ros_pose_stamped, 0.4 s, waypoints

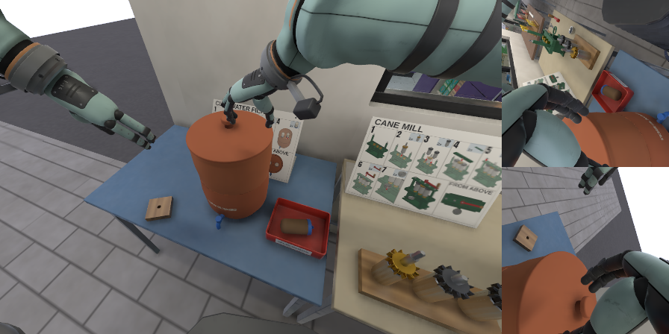R 470 59 454, 35 -2 -94, 14 99 3, 60, tips 12 3 104, 18 76 105, 3 76 105. L 393 275 455, 40 6 -92, 19 97 14, 68, tips 13 1 105, 18 -79 105, 4 -80 106. Base. Head 8 38. Camera 153 13 654, 69 10 -72, 13 -99 -2
right_pose: {position: {x: 0.4702, y: 0.0591, z: 0.4535}, orientation: {x: 0.069, y: 0.982, z: 0.003, w: 0.177}}
right_gripper: {position: 0.0604}
right_thumb: {thumb_x: 0.0124, thumb_y: 0.0026, thumb_z: 0.1041}
right_index: {index_x: 0.0178, index_y: 0.0755, index_z: 0.1050}
right_middle: {middle_x: 0.0032, middle_y: 0.0757, middle_z: 0.1050}
left_pose: {position: {x: 0.3930, y: 0.2752, z: 0.4552}, orientation: {x: 0.107, y: 0.973, z: 0.050, w: 0.199}}
left_gripper: {position: 0.0679}
left_thumb: {thumb_x: 0.0131, thumb_y: 0.0010, thumb_z: 0.1047}
left_index: {index_x: 0.0176, index_y: -0.0793, index_z: 0.1054}
left_middle: {middle_x: 0.0037, middle_y: -0.0796, middle_z: 0.1055}
base: {forward: 0.0000, left: 0.0000, turn_left: 0.000}
head: {pan: 0.131, tilt: 0.662}

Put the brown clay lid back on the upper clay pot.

right_pose: {position: {x: 0.4581, y: 0.0498, z: 0.4583}, orientation: {x: 0.068, y: 0.983, z: -0.001, w: 0.172}}
right_gripper: {position: 0.0608}
right_thumb: {thumb_x: 0.0123, thumb_y: 0.0026, thumb_z: 0.1041}
right_index: {index_x: 0.0178, index_y: 0.0758, index_z: 0.1048}
left_pose: {position: {x: 0.3933, y: 0.2754, z: 0.4550}, orientation: {x: 0.107, y: 0.973, z: 0.051, w: 0.199}}
left_gripper: {position: 0.0685}
left_thumb: {thumb_x: 0.0136, thumb_y: 0.0012, thumb_z: 0.1046}
left_index: {index_x: 0.0176, index_y: -0.0795, index_z: 0.1054}
left_middle: {middle_x: 0.0037, middle_y: -0.0798, middle_z: 0.1055}
base: {forward: 0.0001, left: -0.0002, turn_left: 0.000}
head: {pan: 0.134, tilt: 0.661}
